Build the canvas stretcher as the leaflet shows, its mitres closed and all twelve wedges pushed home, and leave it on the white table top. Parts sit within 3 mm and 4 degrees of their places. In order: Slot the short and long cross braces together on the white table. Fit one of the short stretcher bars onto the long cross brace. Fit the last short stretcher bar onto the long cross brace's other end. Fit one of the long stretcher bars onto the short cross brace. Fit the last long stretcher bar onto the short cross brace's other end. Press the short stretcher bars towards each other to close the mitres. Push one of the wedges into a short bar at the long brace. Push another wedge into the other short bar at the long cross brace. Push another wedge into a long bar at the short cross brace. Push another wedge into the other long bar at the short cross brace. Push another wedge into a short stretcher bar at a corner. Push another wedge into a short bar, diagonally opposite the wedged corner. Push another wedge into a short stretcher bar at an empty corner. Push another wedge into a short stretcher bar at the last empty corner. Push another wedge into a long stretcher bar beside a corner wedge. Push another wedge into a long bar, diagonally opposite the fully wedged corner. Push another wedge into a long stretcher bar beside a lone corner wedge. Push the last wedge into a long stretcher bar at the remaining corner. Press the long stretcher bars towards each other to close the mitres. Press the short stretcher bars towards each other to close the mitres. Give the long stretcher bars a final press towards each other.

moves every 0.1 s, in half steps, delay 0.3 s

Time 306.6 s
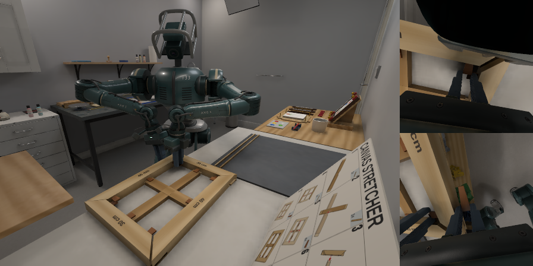C521 R458604436523596484421528555017e376529460 L477600424498600500559502581021e551540441

R491506504 L519500488
R494504502 L521500488499498498500
L517500489499498498500
hold
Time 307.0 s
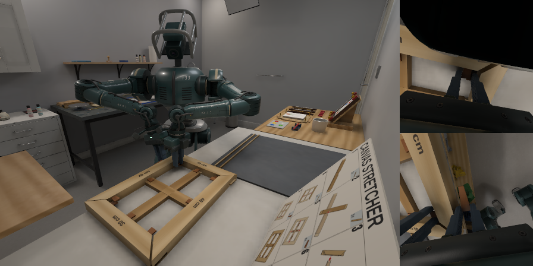C521 R458604435523596483421528555017e375530460 L478601423498600499558502581022e552540441

hold
L500500500500500500478
hold
hold
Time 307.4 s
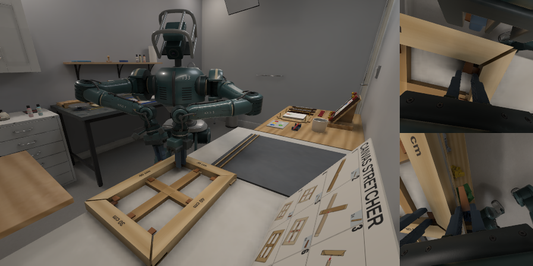C521 R458605435523596483421528555017e375530460 L480601422498600499558502582022e554540441

hold
L498500501
L494500502
R501498497 L490500506
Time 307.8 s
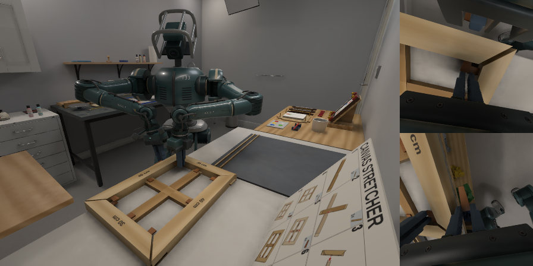C521 R458605435523596483421528555017e375530460 L480601422498600499558502582000e554540441

R503498497 L488500509
R504498499499498498500 L488500509501500502500
R506498498 L488500509
R507496497 L485500510503502503500
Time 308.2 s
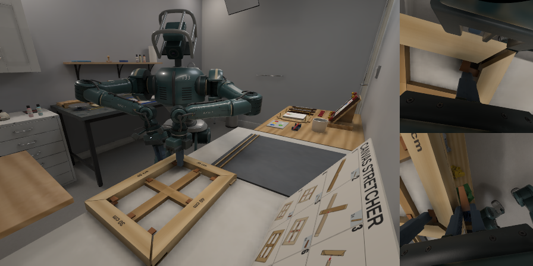C521 R458604435522596484421528555017e375530460 L479601423499600499558502582000e552540441

R509496495 L485500510
R512494493496498495500 L485500510
hold
hold
